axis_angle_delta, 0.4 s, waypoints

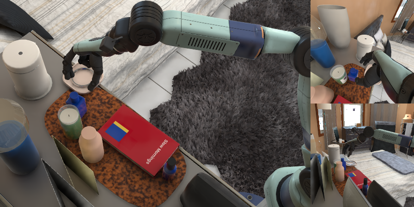R 675 -241 126, 30 40 -86, 81 -59 0, 49, tips 15 15 124, 24 79 125, 6 79 125, -10 40 66, -21 39 59. Camera 576 290 931, -9 -49 -87, -100 8 6

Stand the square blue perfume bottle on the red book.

position: 1.8 1.9 -4.8; rotation: 0.01 -0.07 1.00 0.5; gripper: 4.9; thumb: 0.0 0.0 0.0; index: 0.0 -0.1 0.0; middle: 0.0 0.0 0.0; ring: 0.0 0.0 0.0; little: 0.0 0.0 0.0
